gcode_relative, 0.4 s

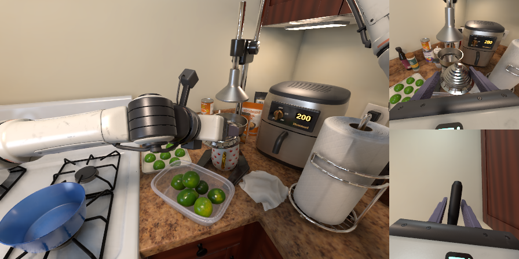R 777 -198 1610, 91 27 31, 32 -94 -14, 44. L 557 -66 1160, 74 -48 -47, -46 -87 16, 95. Base. Head 0 29. Camera 161 -1 1378, 88 0 -48, 0 -100 0

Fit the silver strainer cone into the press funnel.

T2 G91 G1 X19.8 Y0.9 Z6.0 A0.1 B-0.2 C3.7 S85.2
